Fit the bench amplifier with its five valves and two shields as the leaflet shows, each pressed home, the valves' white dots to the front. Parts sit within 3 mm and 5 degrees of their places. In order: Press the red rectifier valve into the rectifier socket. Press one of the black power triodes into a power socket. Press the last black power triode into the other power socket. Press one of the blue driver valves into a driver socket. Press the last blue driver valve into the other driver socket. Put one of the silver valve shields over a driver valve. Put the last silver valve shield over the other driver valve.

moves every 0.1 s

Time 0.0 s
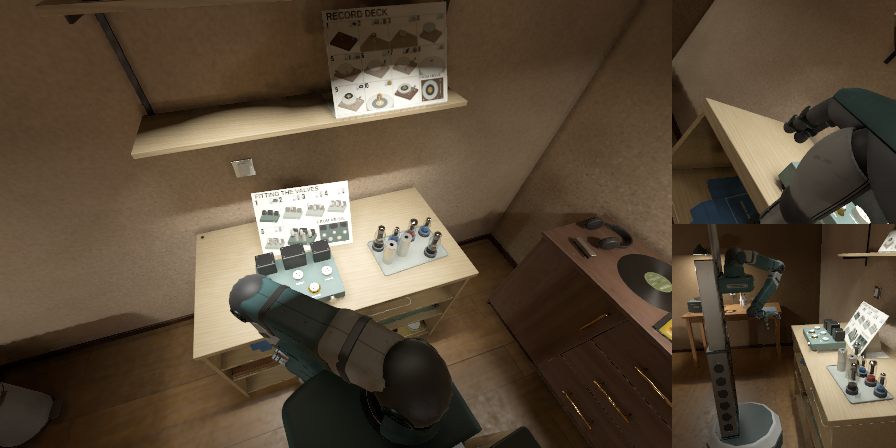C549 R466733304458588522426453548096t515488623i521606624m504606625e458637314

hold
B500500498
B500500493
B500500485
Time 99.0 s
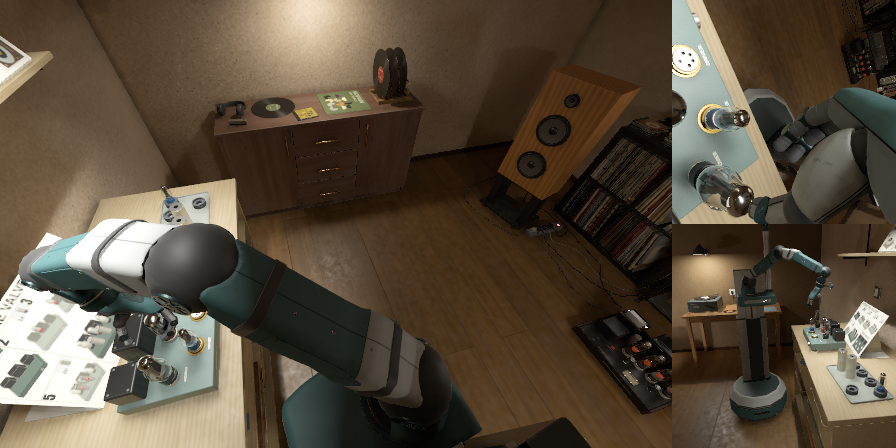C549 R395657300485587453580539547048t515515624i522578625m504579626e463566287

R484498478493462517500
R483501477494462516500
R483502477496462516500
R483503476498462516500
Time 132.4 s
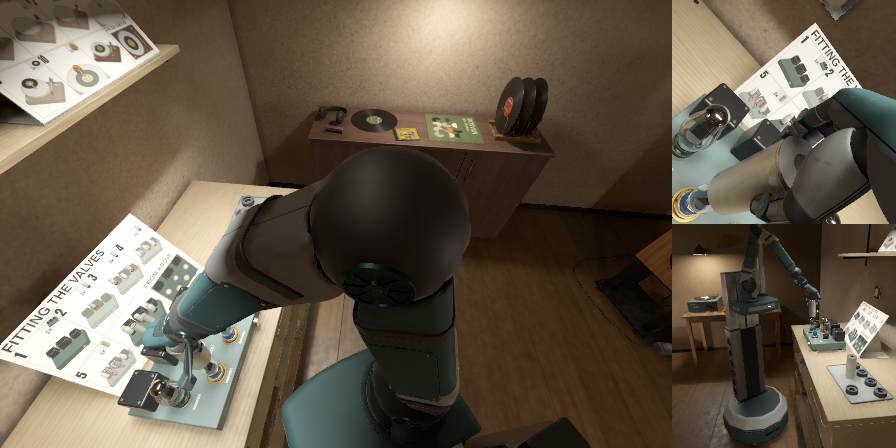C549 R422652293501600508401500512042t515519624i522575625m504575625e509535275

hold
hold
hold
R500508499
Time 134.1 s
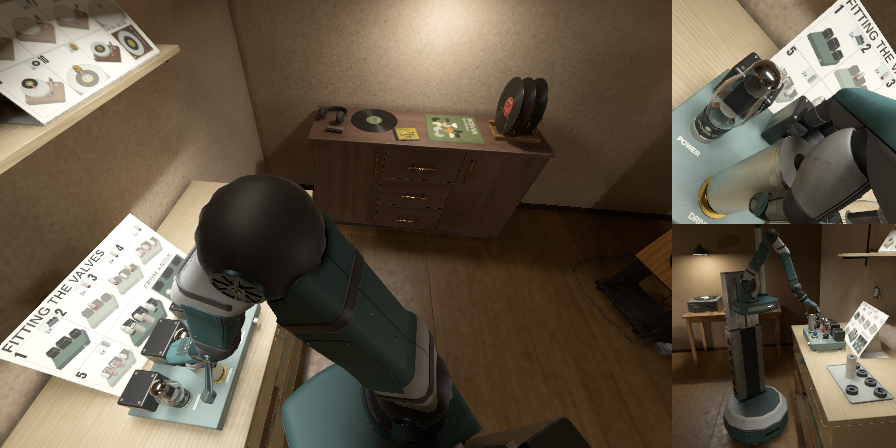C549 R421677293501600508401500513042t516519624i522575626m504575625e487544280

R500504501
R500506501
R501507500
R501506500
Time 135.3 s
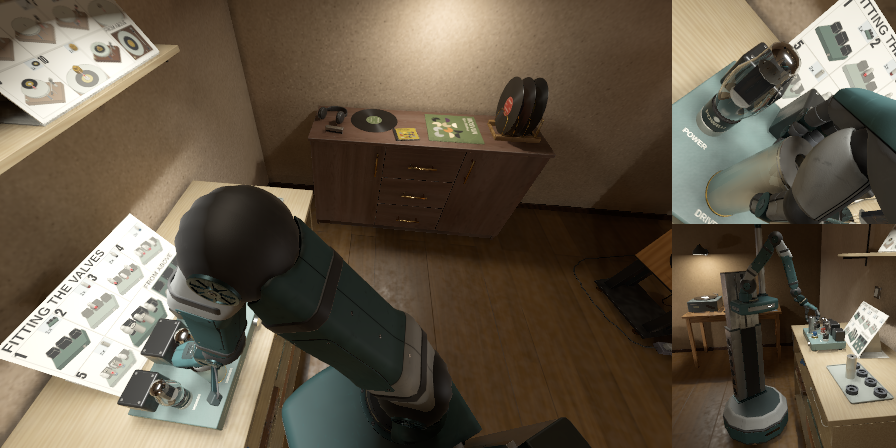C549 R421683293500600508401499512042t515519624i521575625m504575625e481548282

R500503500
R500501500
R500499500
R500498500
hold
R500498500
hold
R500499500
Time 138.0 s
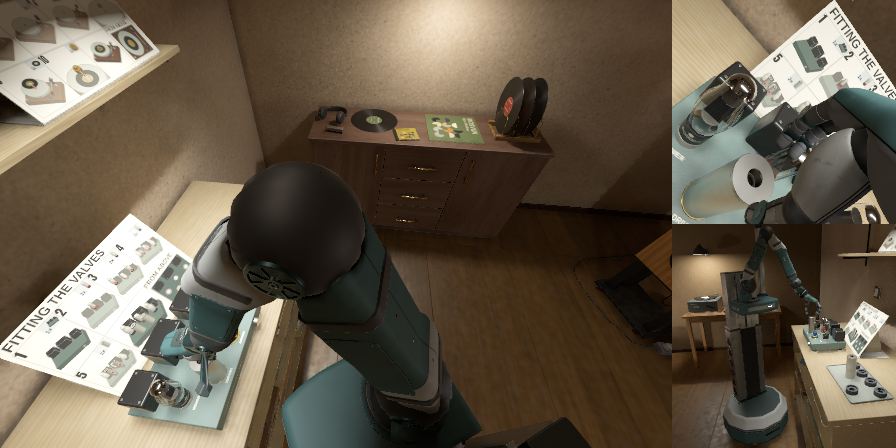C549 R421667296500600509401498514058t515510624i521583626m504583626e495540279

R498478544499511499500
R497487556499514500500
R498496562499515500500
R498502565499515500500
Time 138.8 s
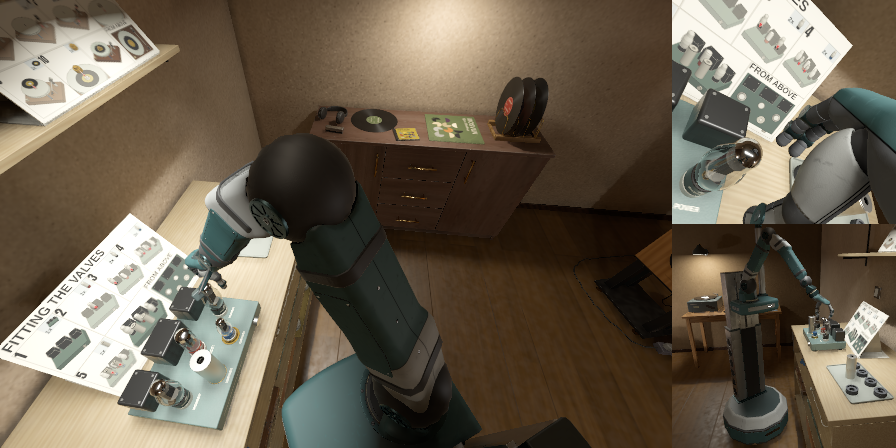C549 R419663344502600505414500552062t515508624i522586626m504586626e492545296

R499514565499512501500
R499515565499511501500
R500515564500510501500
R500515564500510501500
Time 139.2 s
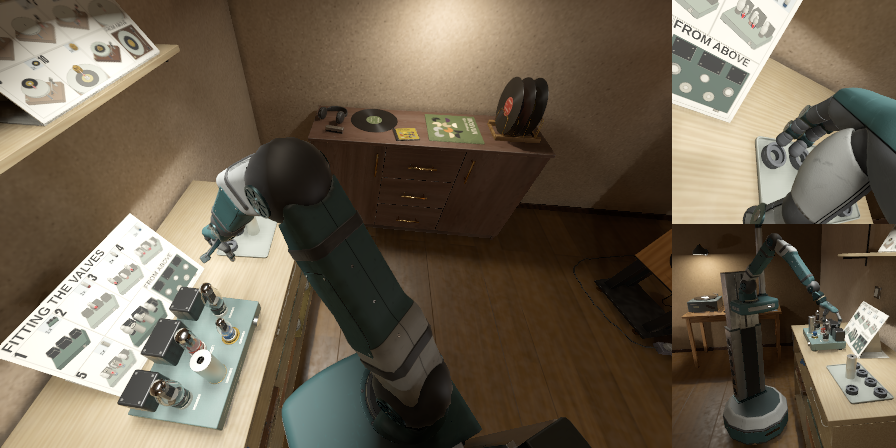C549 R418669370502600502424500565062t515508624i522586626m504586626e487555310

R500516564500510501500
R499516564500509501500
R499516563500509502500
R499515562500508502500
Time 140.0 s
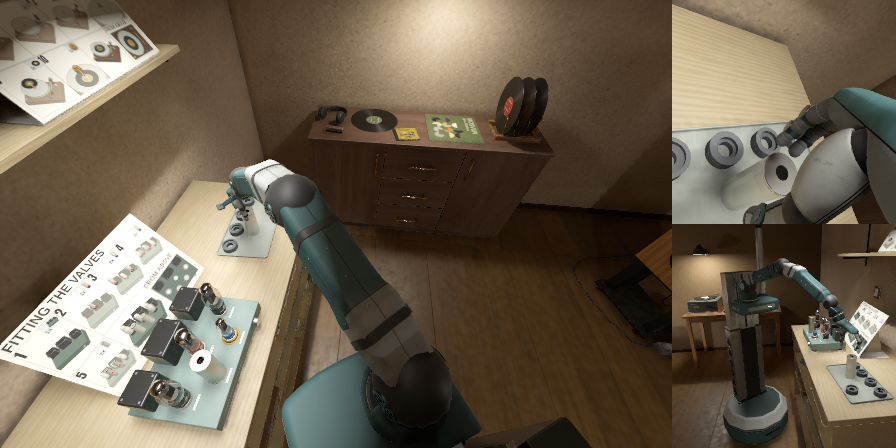C549 R416681422501600499442501582063t515508624i522586626m504586626e482590336

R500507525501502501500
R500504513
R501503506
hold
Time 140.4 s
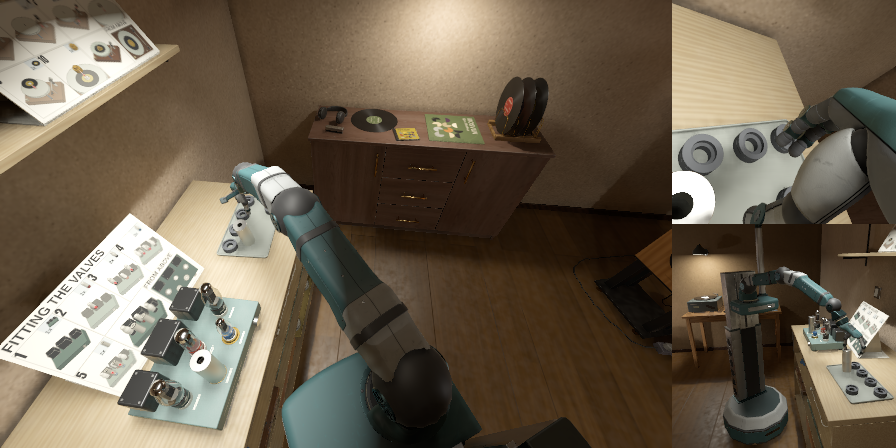C549 R416683429500600499444501583063t515508624i522586626m504586626e482599339

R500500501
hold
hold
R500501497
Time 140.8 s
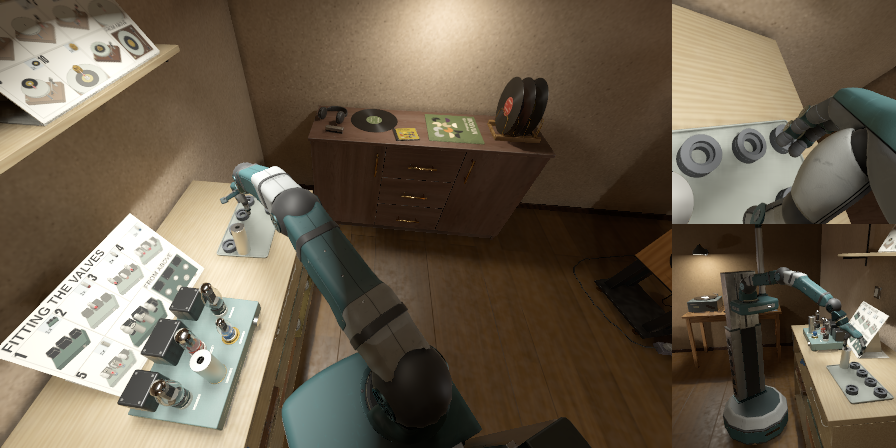C549 R416683429500600500444500583063t515508624i522586626m504586626e482599339

R498501483500498500500
R495500468500496500500
R495499464501496500500
R495500468500496500500
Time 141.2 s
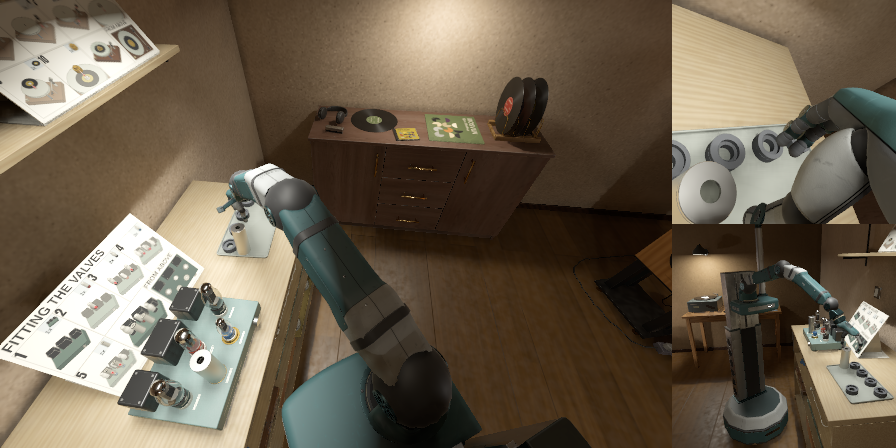C549 R415683419500600501440499580063t515508624i522586626m504586626e481589335

R497501480
R498501490
R499500496
hold
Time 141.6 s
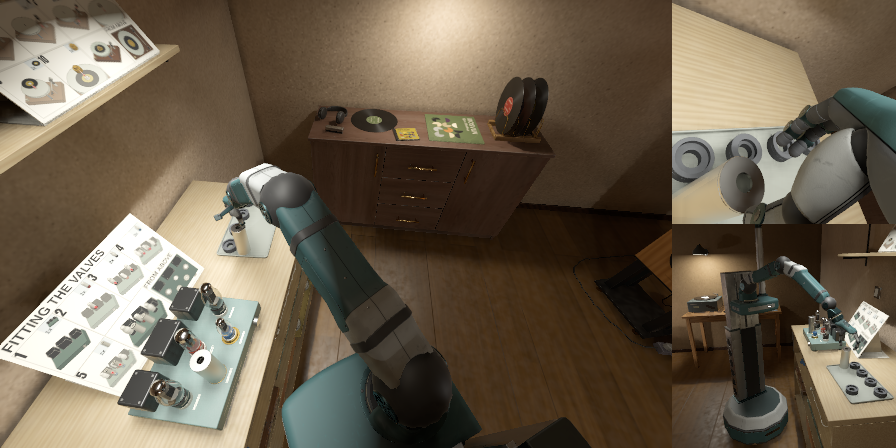C549 R414684413500600500439500579063t515508624i522586626m504586626e481585333

hold
hold
R499501496499499499500
R498503492497499498500
R497506491495500497500
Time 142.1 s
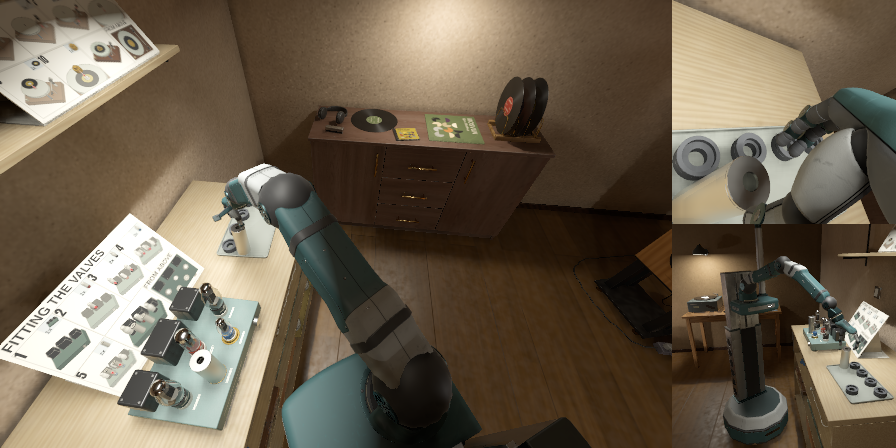C549 R413684411501600498438502579063t515508624i522586626m504586626e480585332

R497510492494500497500
R498516494495500497500
R499520496496500498500
R499520497
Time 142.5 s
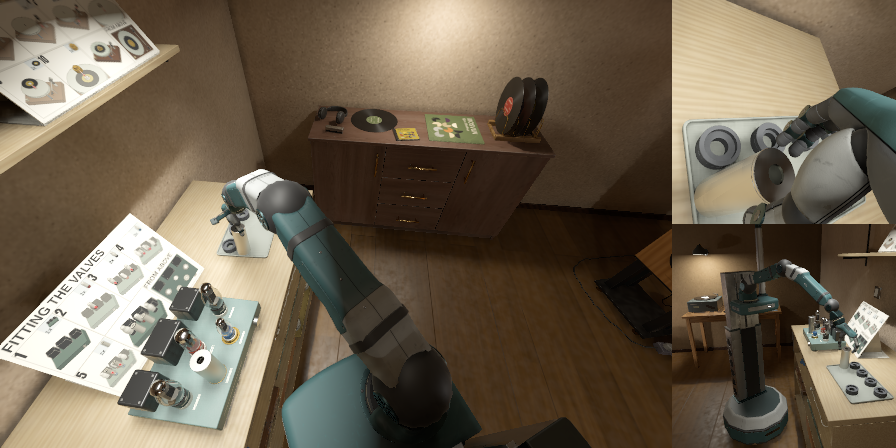C549 R413691408506599491439511578063t515508624i522586626m504586626e478590333

R500517498t500506500i500496500m500495500
R500513498
R500508498i500496500m500495500
R500504499t500504500i500496500m500495500
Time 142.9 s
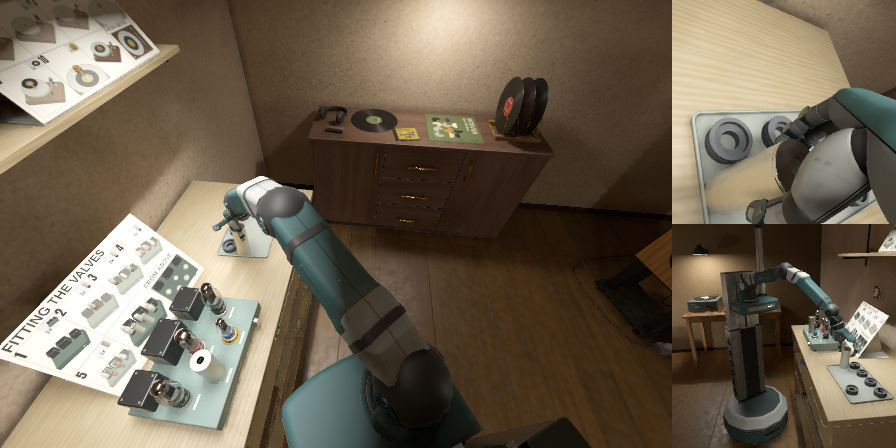C549 R412696407506599491439511578053t515513624i521582626m504581626e477594334

Rt500504500i500495500m500495500
Rt500504500i500495500m500494500
Rt500504500i500495500m500494500
Rt500499500i500494500m500499500
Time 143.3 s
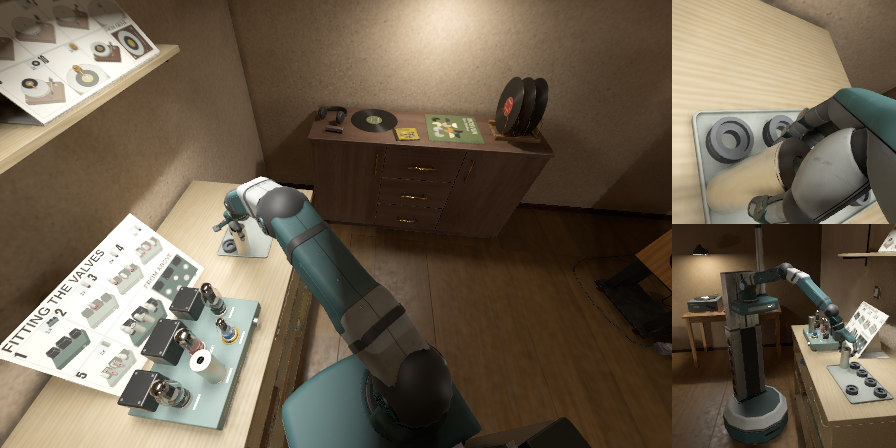C549 R412697407506599491439511578045t515516624i521576626m504575626e477594334

Ri500498500m500499500
Rt500510499i499495499m500496499
Rt501520497i499490498m500493498
Rt502526494i499486496m501491497
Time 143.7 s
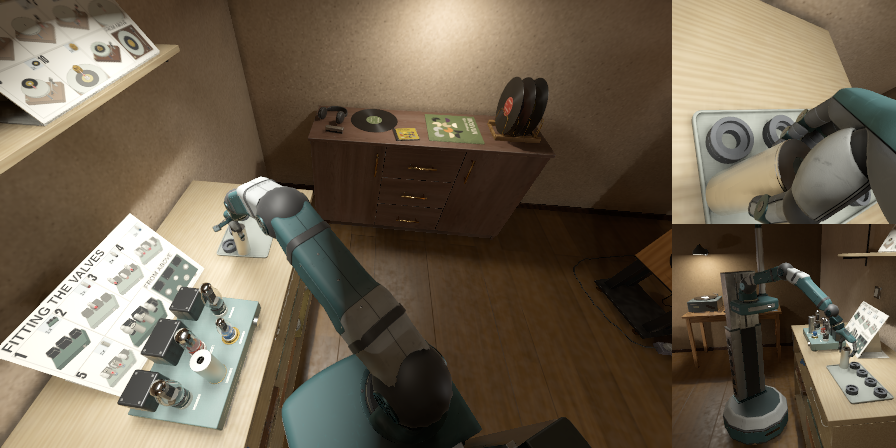C549 R413697407506599491439511578042t515517624i521574626m504574626e477594334

Ri500485496
R500499500t502525494i500484496m501490497
R501493499
R503486497
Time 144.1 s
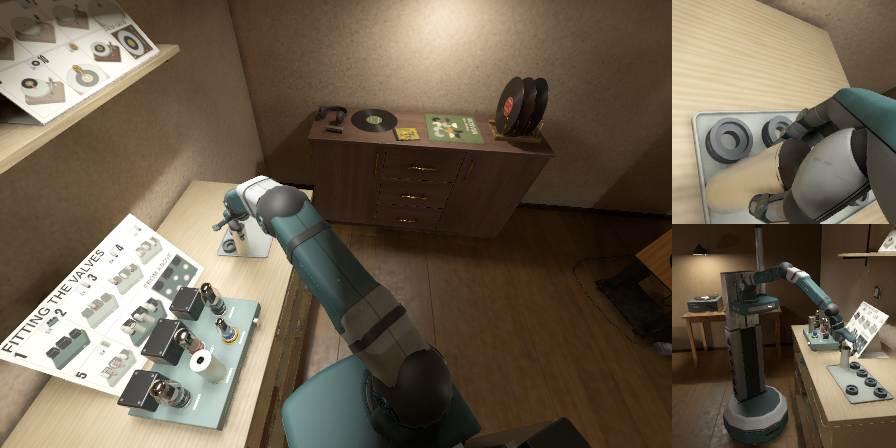C549 R413695407506599491439511578041t516517624i522574625m504574625e477593334

R510480490
R519476480
R528473468501499500500
R533472459502497500500
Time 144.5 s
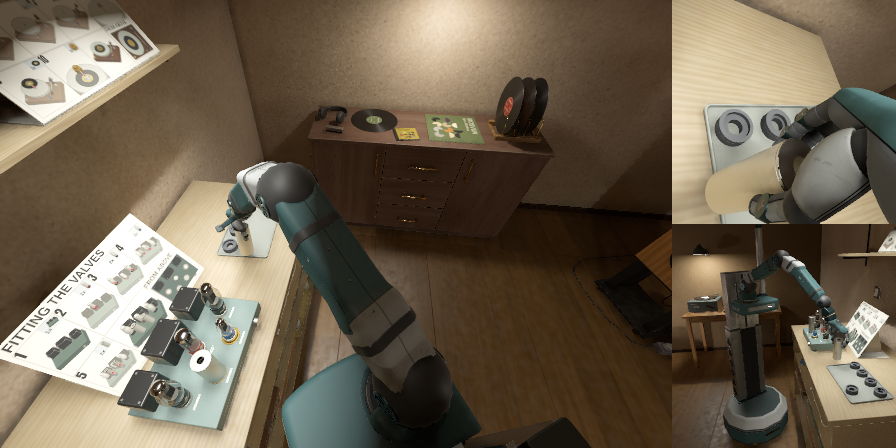C549 R422685397505600493438509578041t516518624i522574625m504574625e482577329

R532472453502496500500
R529473450502495499500
R524474448502494499500
R519475446502493499500
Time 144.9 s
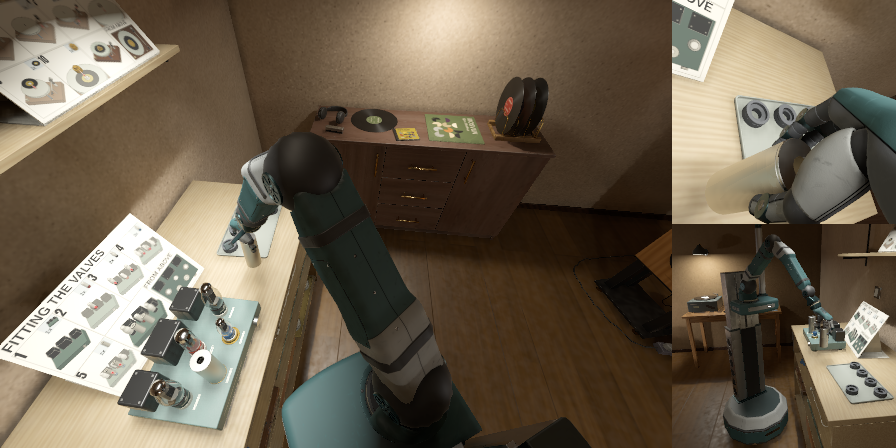C549 R434673375505600498432505573041t516518624i522574625m504574625e491556315

R513475443502491499500
R508475441502489499500
R501476441502488500500
R494476440502487500500
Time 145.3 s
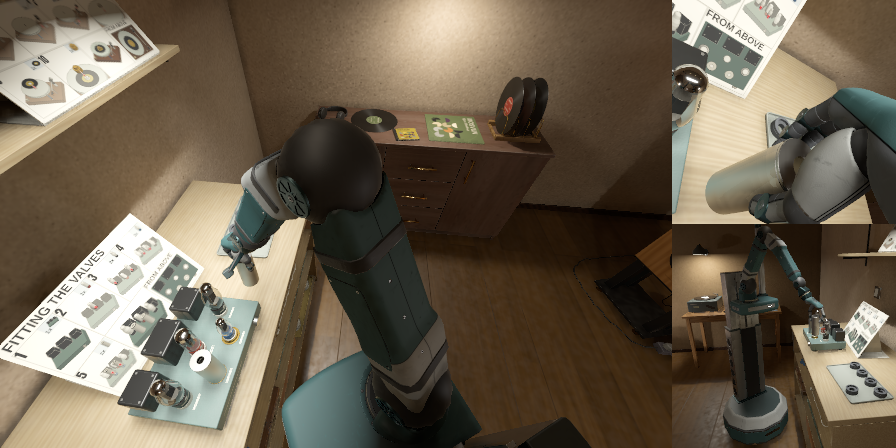C549 R436662351505600503421502561041t516518624i522574625m504574625e499543299

R488477440502485500500
R483479441502484500500
R479481444502484500500
R477484448501485500500
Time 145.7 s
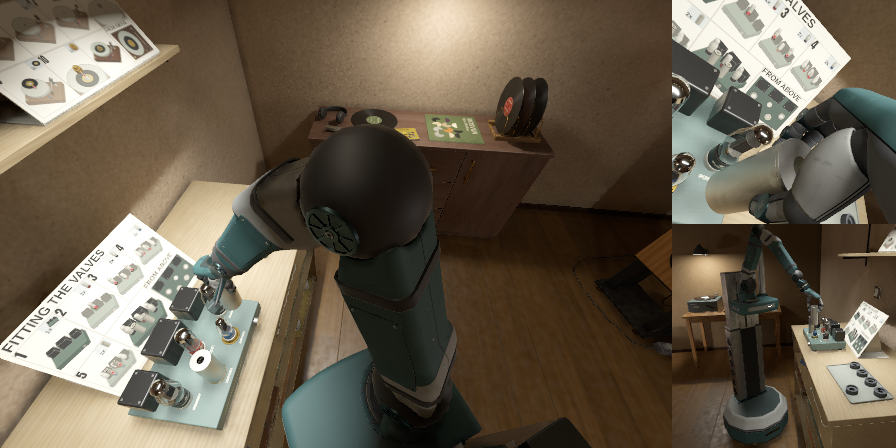C549 R430654328503600508409500541041t516518624i522574625m504574625e506537285

R480490459500488500500
R485496473500493500500
R491499485499496500500
R495500492
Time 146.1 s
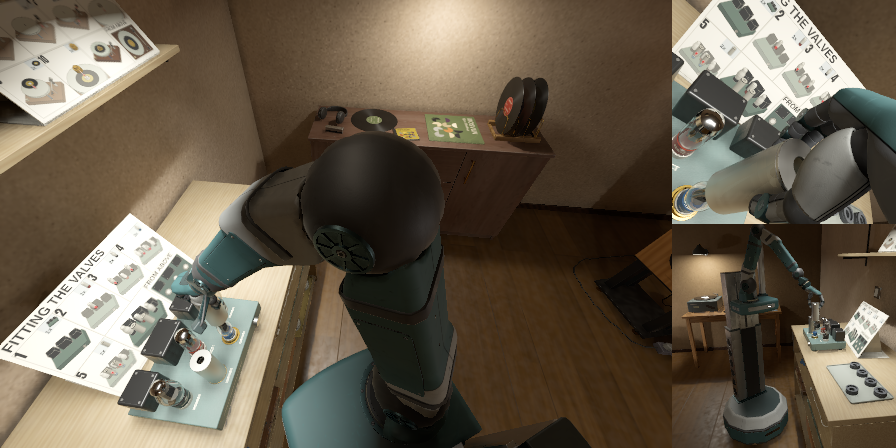C549 R425652319503600509405500533041t516518624i522574625m504574625e507536281

hold
hold
hold
hold
R500509499501498500500
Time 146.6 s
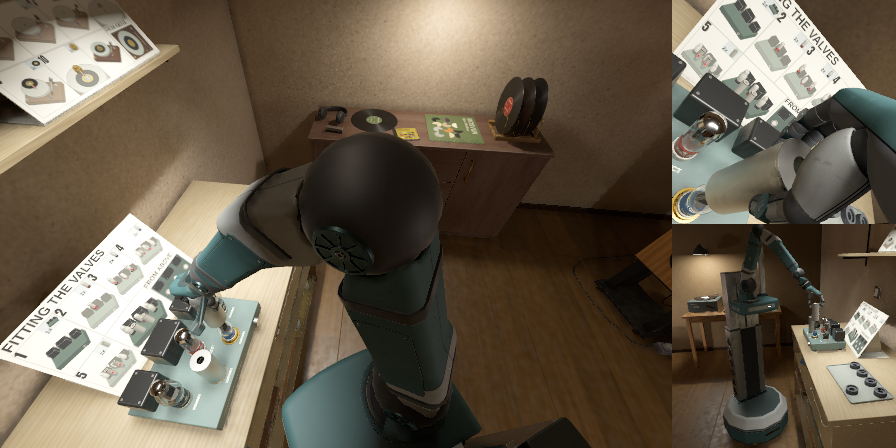C549 R424652318503600508405500532041t516518624i522574625m504574625e507536281

R499518499501497499500
R499529499
R500536500
R500538500
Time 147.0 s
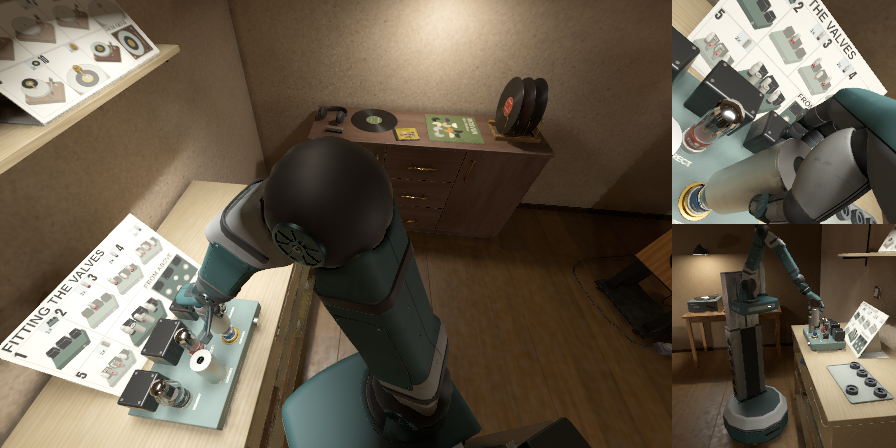C549 R424664318504599510405501530041t516518624i522574625m504574625e498540285

R500535500
R500527500
R501517500
R501508500
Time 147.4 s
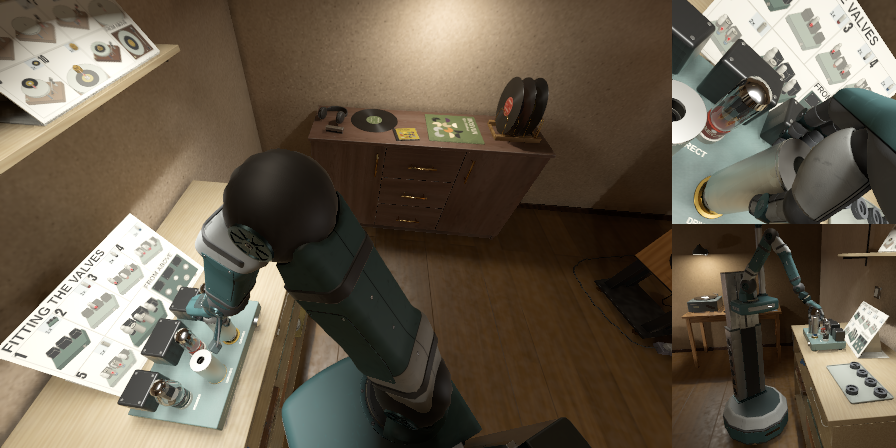C549 R424676318504599510405501530041t516518624i522574625m504574625e489545290

R500504500
hold
hold
hold
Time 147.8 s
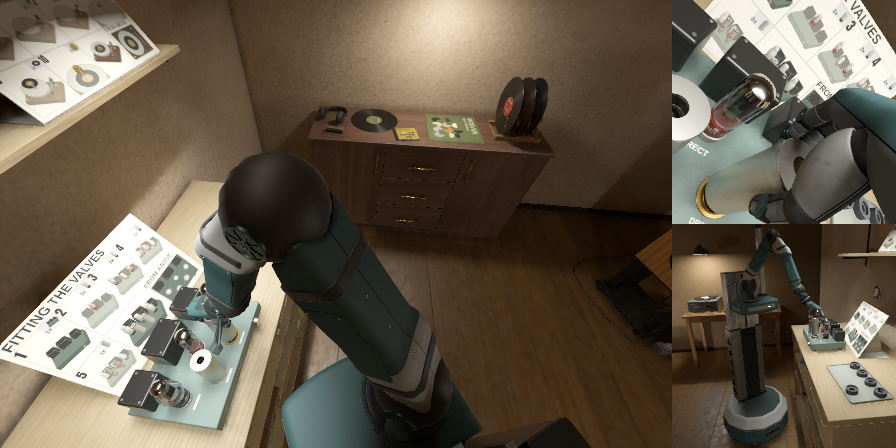C549 R424677318504599510405501530041t516518624i522574625m504574625e488546290

R501502501501500500500
R502504502
R501506501
R500507500t503525495
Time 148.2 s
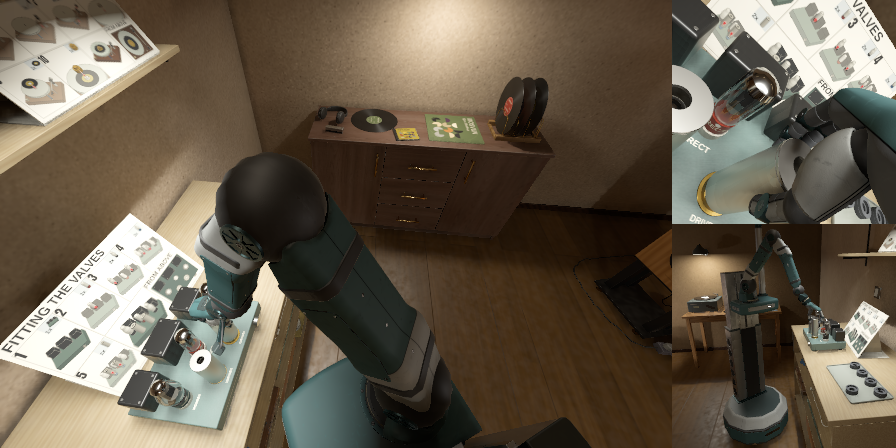C549 R424679318504599510405500530041t516518624i522574625m504574625e487547291

R500506500
R500505500
R500505500
R500504500
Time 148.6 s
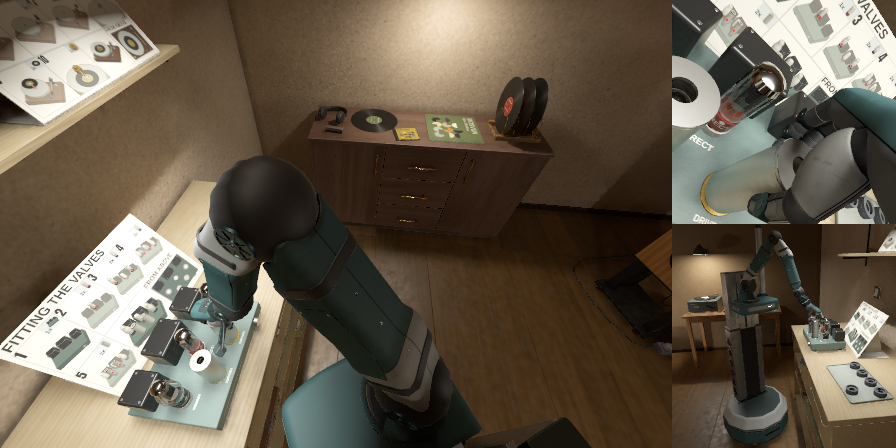C549 R424681318504599510405500530041t516517625i522574625m504574625e484548292

R501504500
R501505500
R500505500
R500504500
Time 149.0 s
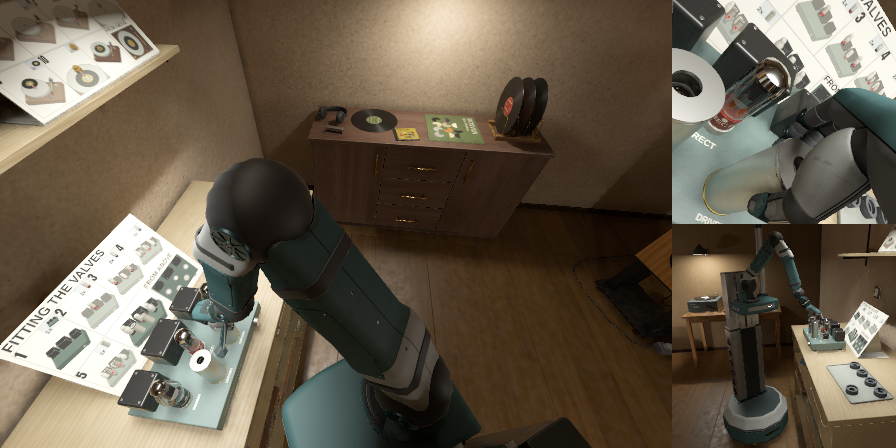C549 R424683318504599510405500530041t516517625i522574625m504574625e483549293

R500504500
hold
R500502500
R500500500
R501499500
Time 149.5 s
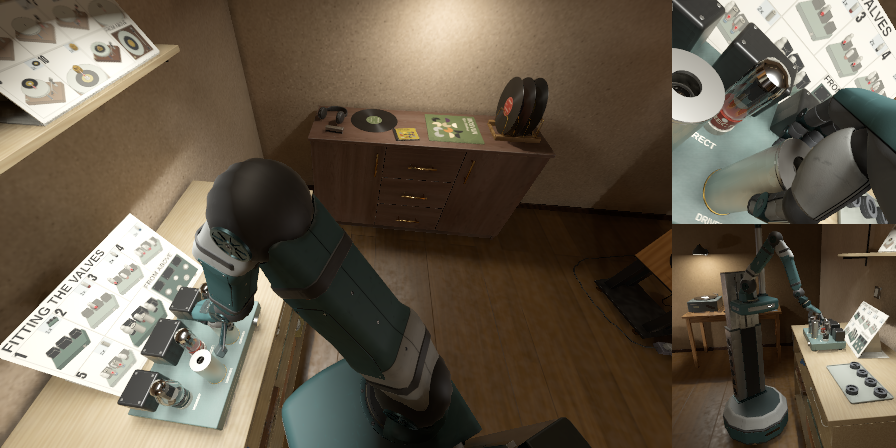C549 R424683318504599510405501530041t516517625i522574625m504574625e483549293

R501498500
hold
R500499500
R500500500
R500501500
hold
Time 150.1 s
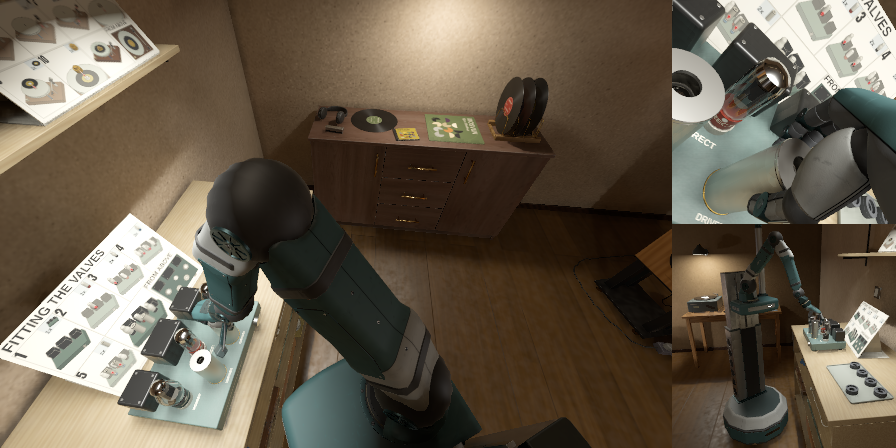C549 R424683318504599510405501530043t516516625i522575625m504574626e483549293

hold
Rt500513498i499492499m500495499
Rt499500500i500499500m500499500
Rt500498500i500502500m500502500
Rt500496500i500504500m500504500
Rt500494500i500508500m500508500
Rt499495500
Rt499498500i499504500
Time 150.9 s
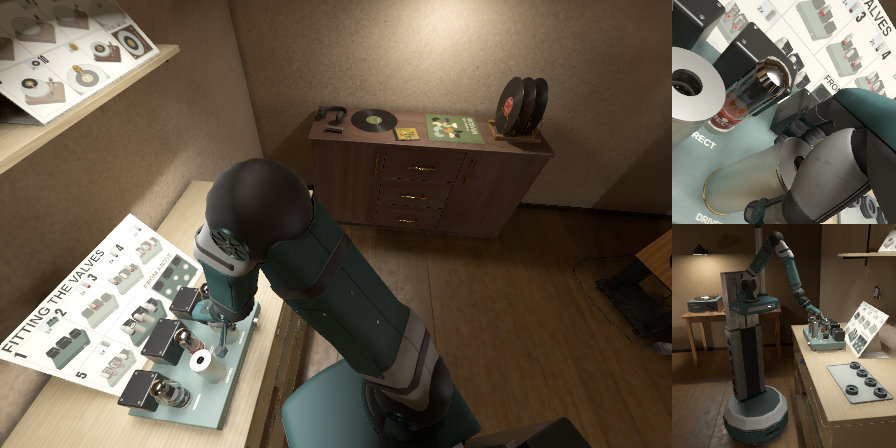C549 R424683318504599510405500530056t516511625i522582625m504581626e483549293

hold
R500494500
R501483500
R501469499
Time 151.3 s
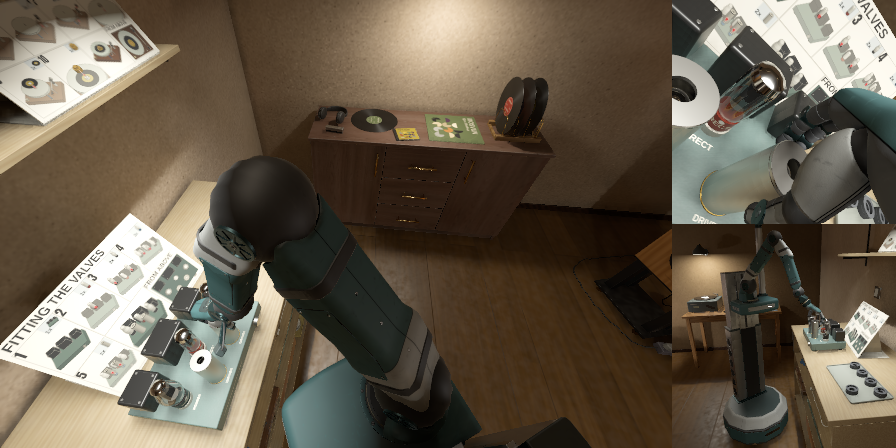C549 R425680318504599510405500530057t516511625i521583625m504583626e486547291

R501456497499500501500
R501448492498502501500t500494500i500507500m500507500
R501445486496503501500
R502446482495503502500i500505500
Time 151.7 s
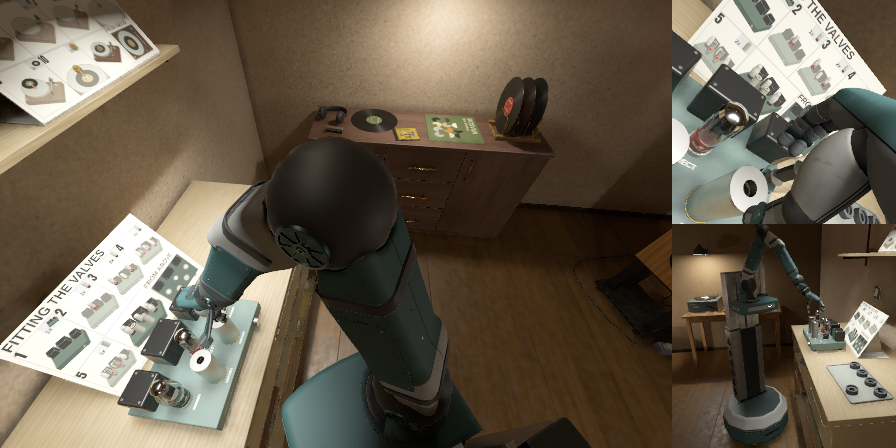C549 R425659315502600507405499532066t515507625i521588626m504588626e503537282

R502447479494503502500
R501454480495503501500
R500466485497501500500
R499479490
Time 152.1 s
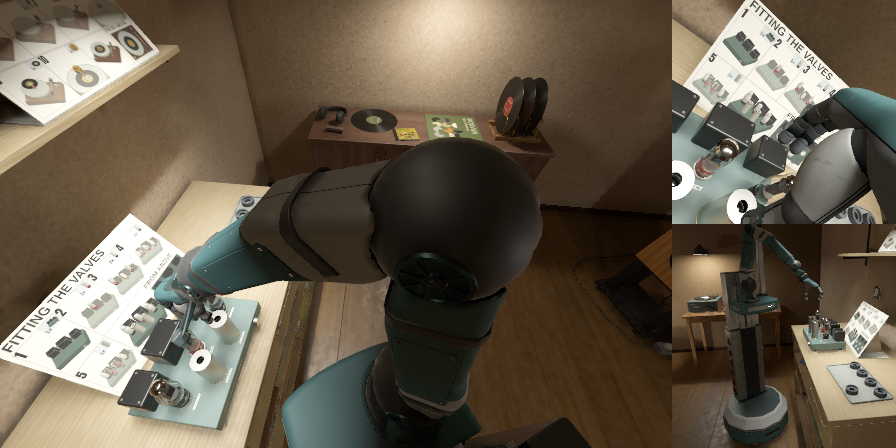C549 R425639307500600501406499535069t515505625i521589625m504589626e519533275

R499489495499500500500
R500495497
hold
hold
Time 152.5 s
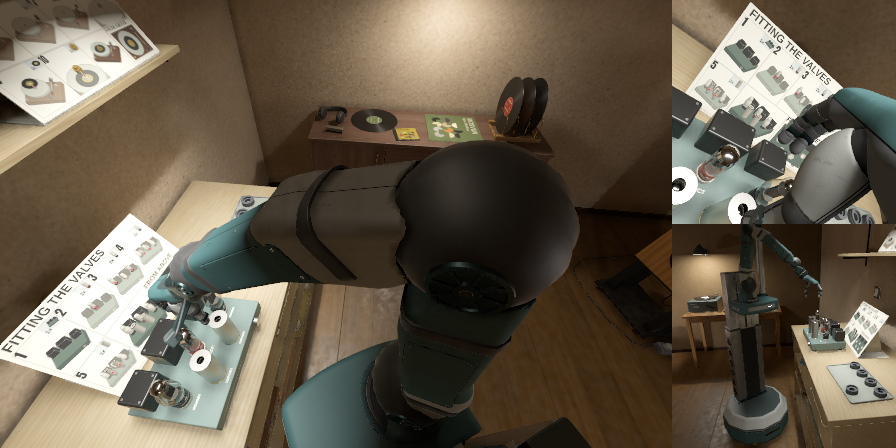C549 R425636306500600500406500535069t515505625i521589625m504589626e521533273

hold
hold
hold
hold
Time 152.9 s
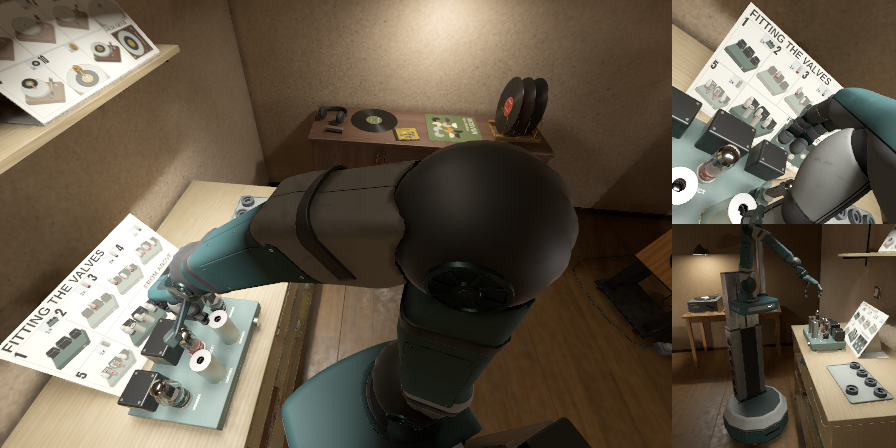C549 R425636305500600500406500535069t515505625i521589625m504589626e521533273

hold
hold
hold
hold
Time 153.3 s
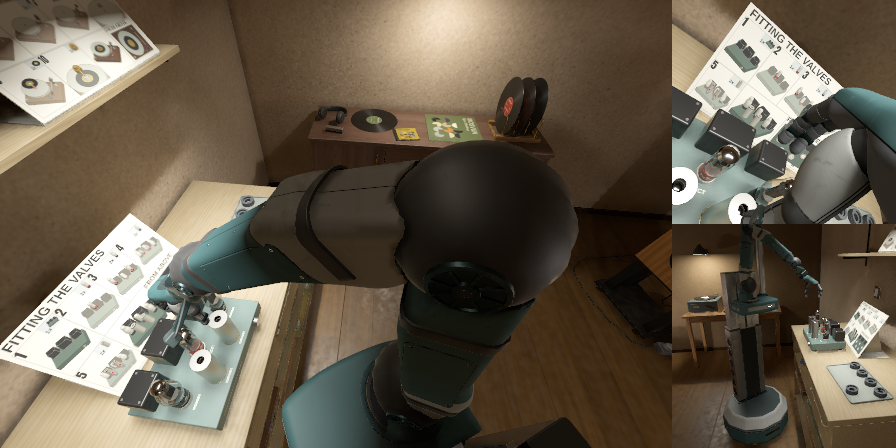C549 R425636305500600500406500535069t515505625i521589625m504589626e521533273

done
